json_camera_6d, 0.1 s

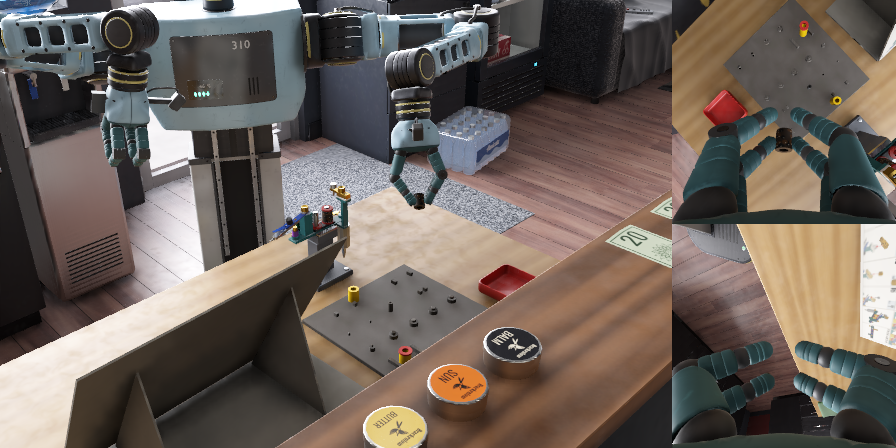R -342 -92 1239, -16 90 41, 40 44 -80, 18, tips 19 -17 109, 19 17 109, -19 17 109, -19 -17 109. L 146 -49 1350, 8 99 11, -100 8 6, 12, tips 19 14 131, 19 -14 131, -19 -16 131, -19 15 131. Base. Camera 1639, -3 -87 -49
{"right": {"position": [-0.342, -0.092, 1.239], "rotation": [0.903, -0.035, 0.429, 0.399, 0.441, -0.804], "gripper": 0.018, "thumb": [0.019, -0.017, 0.109], "index": [0.019, 0.017, 0.109], "middle": [-0.019, 0.017, 0.109], "ring": [-0.019, -0.017, 0.109]}, "left": {"position": [0.146, -0.049, 1.350], "rotation": [-0.048, 0.118, -0.992, -0.995, 0.076, 0.058], "gripper": 0.012, "thumb": [0.019, 0.014, 0.131], "index": [0.019, -0.014, 0.131], "middle": [-0.019, -0.016, 0.131], "ring": [-0.019, 0.015, 0.131]}, "base": [0.000, 0.000, 0.000]}

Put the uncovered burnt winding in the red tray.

{"right": {"position": [-0.342, -0.092, 1.239], "rotation": [0.903, -0.035, 0.429, 0.399, 0.441, -0.804], "gripper": 0.018, "thumb": [0.019, -0.017, 0.109], "index": [0.019, 0.017, 0.109], "middle": [-0.019, 0.018, 0.109], "ring": [-0.019, -0.017, 0.109]}, "left": {"position": [0.220, -0.018, 1.353], "rotation": [0.250, 0.005, -0.968, -0.941, 0.236, -0.242], "gripper": 0.012, "thumb": [0.019, 0.014, 0.131], "index": [0.019, -0.015, 0.132], "middle": [-0.019, -0.009, 0.129], "ring": [-0.019, 0.009, 0.129]}, "base": [0.000, 0.000, 0.000]}
